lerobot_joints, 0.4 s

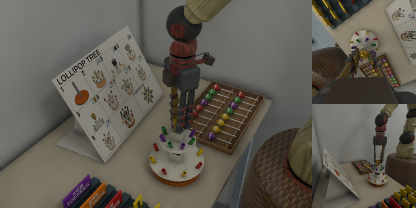R joints -16 -12 35 118 0 39 -55, 390 106 189, 0 0 -100, 95 -32 0, 32. Torso joints 242. Base. Camera -51 712 788, 53 -61 -59, -76 -65 0
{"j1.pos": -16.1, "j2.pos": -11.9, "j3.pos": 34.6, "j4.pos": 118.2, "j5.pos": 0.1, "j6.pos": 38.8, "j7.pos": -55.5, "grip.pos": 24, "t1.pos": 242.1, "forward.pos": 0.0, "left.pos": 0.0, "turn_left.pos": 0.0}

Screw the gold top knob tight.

{"j1.pos": -16.1, "j2.pos": -11.7, "j3.pos": 34.5, "j4.pos": 118.1, "j5.pos": 0.0, "j6.pos": 39.1, "j7.pos": -6.5, "grip.pos": 21, "t1.pos": 242.2, "forward.pos": 0.0, "left.pos": 0.0, "turn_left.pos": 0.0}
